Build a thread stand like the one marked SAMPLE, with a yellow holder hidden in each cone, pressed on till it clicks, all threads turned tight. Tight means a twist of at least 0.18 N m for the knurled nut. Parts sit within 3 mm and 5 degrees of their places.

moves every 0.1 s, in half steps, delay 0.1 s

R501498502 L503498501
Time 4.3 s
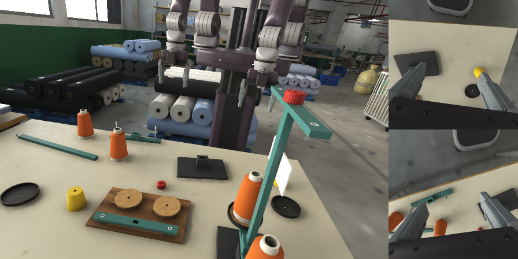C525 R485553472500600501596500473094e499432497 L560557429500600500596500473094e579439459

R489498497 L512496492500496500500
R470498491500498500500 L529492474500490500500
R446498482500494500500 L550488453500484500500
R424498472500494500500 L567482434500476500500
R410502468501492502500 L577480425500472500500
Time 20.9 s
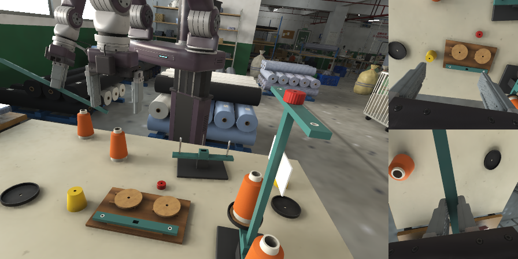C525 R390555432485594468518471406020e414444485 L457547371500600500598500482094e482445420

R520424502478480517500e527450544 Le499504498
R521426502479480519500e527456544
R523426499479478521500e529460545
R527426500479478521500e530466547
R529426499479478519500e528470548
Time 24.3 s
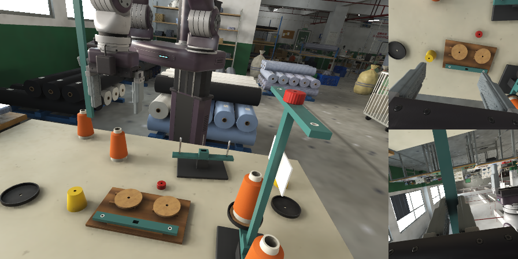C525 R419531420478527406597499477020e433447486 L458547371500600500598500482094e482445420

B479529519
B473537525
B467544530
B463549533
B460552535
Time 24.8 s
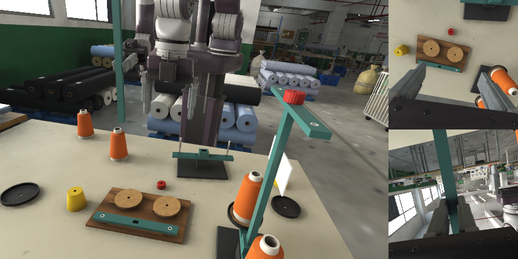C525 R451531414487527405599500486020e456447482 L494547369500600500600500491094e510445420

R499496504498500501500 B459552536
B460551535
B462549534
B466545531
B472538526
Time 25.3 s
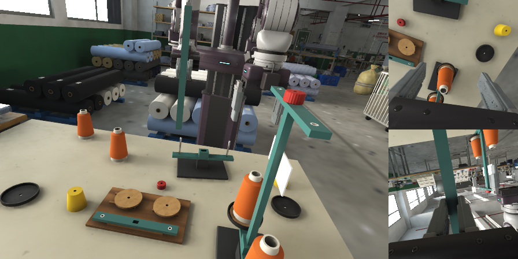C525 R499531412499527404600500499020e495447479 L547547372500600500600500504094e556445424

B478529520
B485520513
B492510507
hold
hold
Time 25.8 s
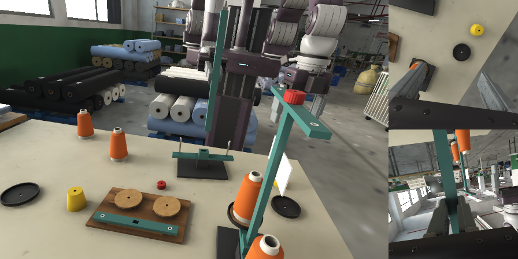C525 R519531412504527404600500504020e514447480 L569547376500600500600500509094e579445429

hold
hold
hold
hold
R499498503
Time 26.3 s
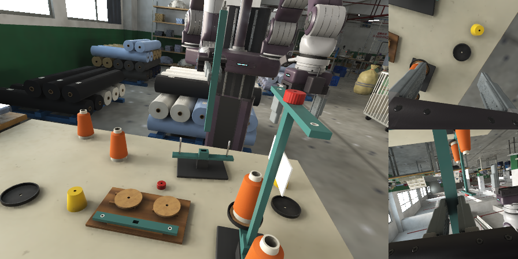C525 R519531412504527404600500504020e514447480 L569547375500600500600500509094e579445429

hold
hold
hold
R501516504 L504520501500502500500
R500536506 L512548498500504500500
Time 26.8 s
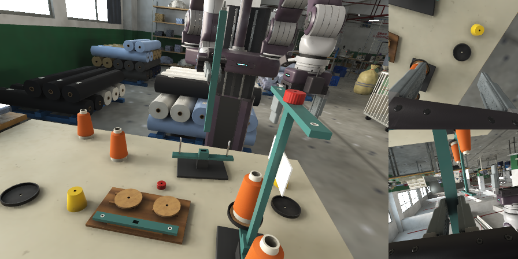C525 R518531412504527404600500504020e514447480 L568547375500600500600500509094e579445429

R499550504 L517576495500508500500
R499554503 L520594491498510501500
R499546504 L522604491498510501500
R500532506 L525606492498510501500
R500524506 L525606492497510499500
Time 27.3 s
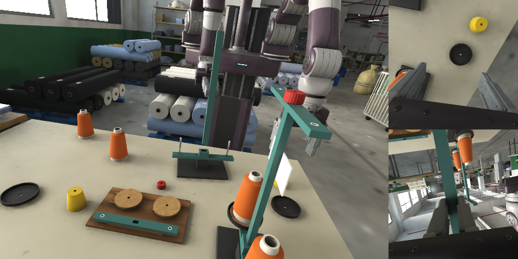C525 R518544412504527404600500504020e515459473 L574571373500600501600500501094e581459421

R500520506 L523606493497510499500
R499510503 L522602491498510501500
R499502503 L520594491498508501500
L517572493497506499500
L511550496497504499500
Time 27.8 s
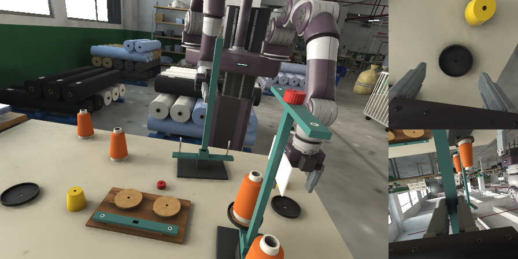C525 R519548413504527404600500504020e516464472 L580598370500600501600500493094e584483414

L504522499
L501506502498502501500
hold
hold
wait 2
L499496503
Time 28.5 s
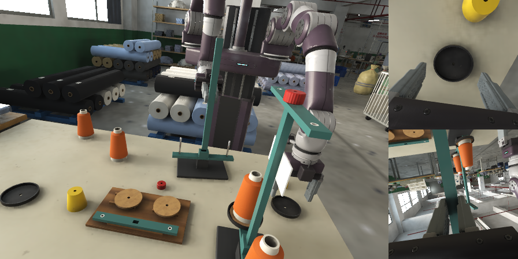C525 R519548413504527404600500504020e516464472 L581603370500600500600500491094e585490414

L497494503
hold
hold
hold
R499498503498502501500
R499502503
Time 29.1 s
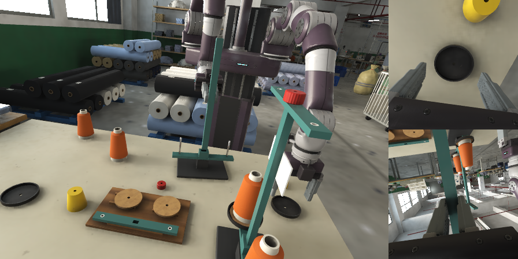C525 R519548413504527404600500504020e516464472 L580602370500600500600500491094e585490414

R499502503
R499502503
R499504503
R499506503
R499508504
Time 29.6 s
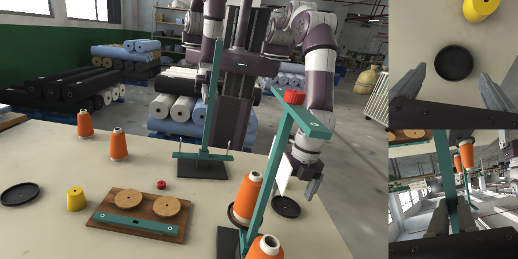C525 R519550412503526404600500503020e516465471 L580602370500600500600500491094e585490414

R499508504
R499508503
R499508503
R499508503
R499506504
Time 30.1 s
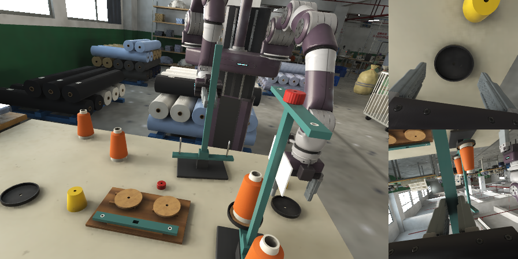C525 R518553412503526404600500503020e517468470 L580602370500600500600500491094e585490414

R499506504
R499506503
R499506503
R499508504
R499508504
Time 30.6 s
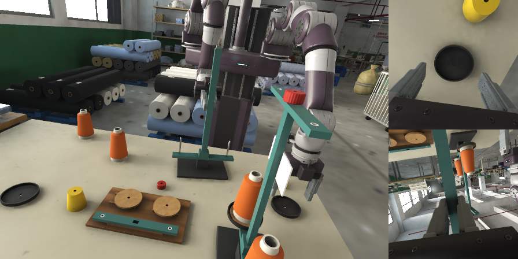C525 R518555412503526404600500503020e517471470 L580602370500600500600500491094e585490414

R499506503
R499506503
R499506504
R499506504
R499506503
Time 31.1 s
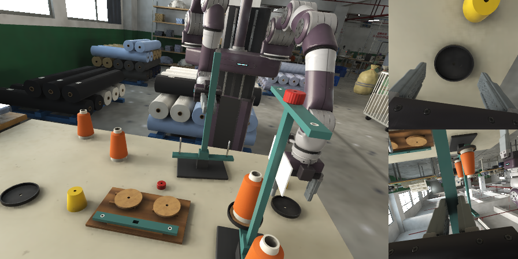C525 R518558413503526404600500503020e517473469 L580602370500600500600500491094e585490414

R499506503
hold
hold
R499500503 L501502502
R499510503 L501516504
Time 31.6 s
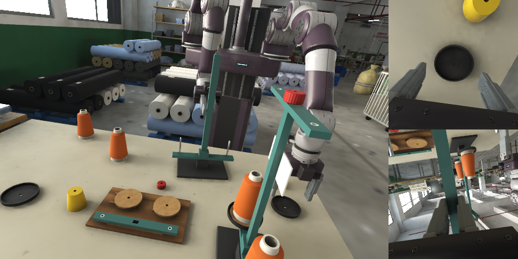C525 R518559413503526404600500503020e517475469 L580602370500600500600500491094e585490414

R499522503 L501532504498500501500
R499530503 L501542502
R501528502 L501542502
R501520502 L501532502
R499512503 L501520502
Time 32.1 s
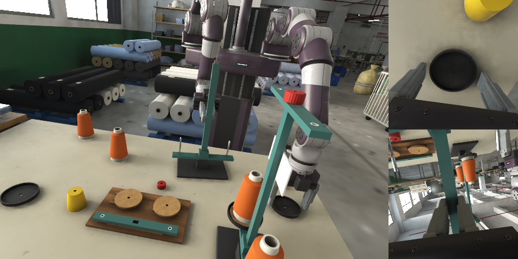C525 R519566413503526404600500503020e517481467 L581612370500600500600500491094e585499414

R499504503 L499508503
hold
hold
R499500503500500500514 L500496500499500498460
L500496500499500498460
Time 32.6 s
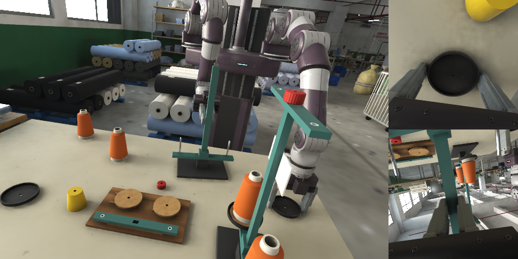C525 R519567413503526404600500503020e517483467 L581614370500600499600500491094e585502414

L499498503500500500460
L499498503500500500490
L499498504500500500490
L499498503500500500490
R500498506
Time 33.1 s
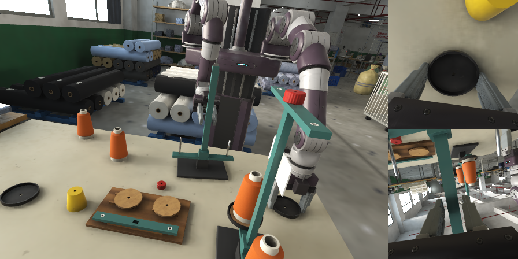C525 R518567413503526404600500503034e517483467 L581614370500600499600500491085e585502414

R500492525
R496482545501502497500 L499494503
R487460552511506494500 L499474504
R479438545520508491500 L497450505
R472426530526510490500 L485430519500504500500
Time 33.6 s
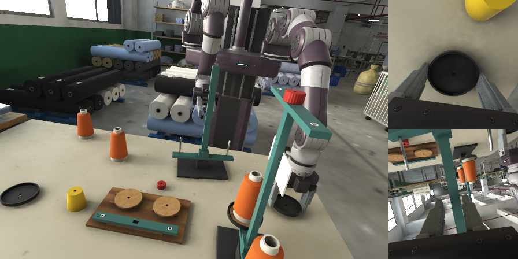C525 R517561421501532405600498501034e518477469 L581611370500600499600500491085e585500414

R468426519528514489500 L467420536500510500500
R461442515530516488500 L451422551500518500500
R450468516532516488500 L442432562502522499500
R438498518530518488500 L438438568502522499500
R431522520529520486500 L436440569502522499500
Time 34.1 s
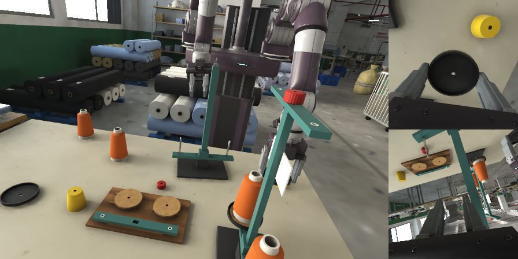C525 R507548426495555417598489486034e511448478 L570592381500600498598499478085e578477417

R428536523530520488500 L436440569503522501500
R426538524530520490500 L436440569503522501500
R426536526530518490500 L433450572503524501500
R428536525531518492500 L432464576502524499500
R428536525532518494500 L431484574502524499500
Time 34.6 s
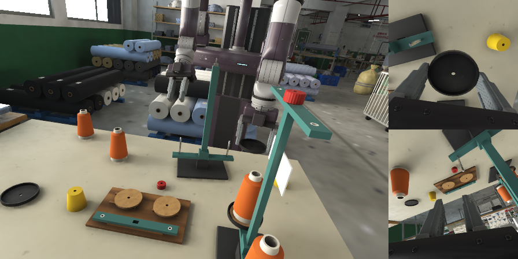C525 R488558431489576436593485466034e497445478 L553578399500600498591499458085e567459428

R428536525532518494500 L435502571503522501500
R429534527532518494500 L450512554503518501500
R429534527532516496500 L467512536503512501500
R433534526534516493500 L483508520
R434534523532516490500
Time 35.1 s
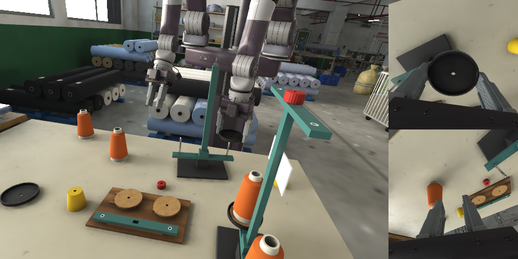C525 R469568438486592463586492449034e485447476 L540579412500600499583500445085e555457435

R432532524532516490500 L501500502
R433532526530514488500
R435530525529512485500
R438528524526512483500
R454522519520510490500
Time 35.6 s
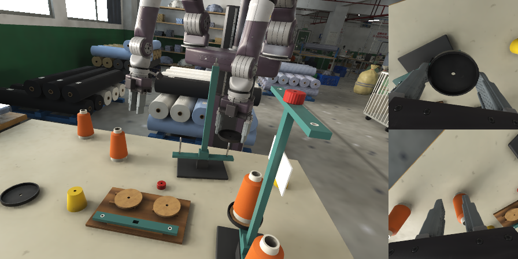C525 R452577444496600491578498437034e471455473 L539579413500600500583500445085e555457436

R470516512513506494500
R487506506
R499500503502502499500
hold
hold
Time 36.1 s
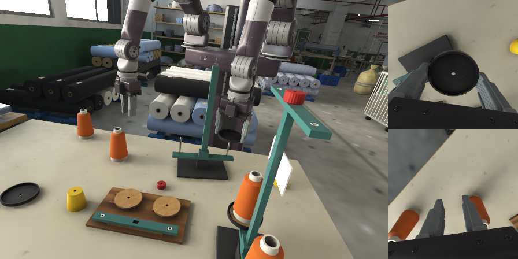C525 R446580446501600500575499434034e465461473 L539579413500600500583500445085e555457436

hold
hold
R503498501
R504498501 L504500501
hold
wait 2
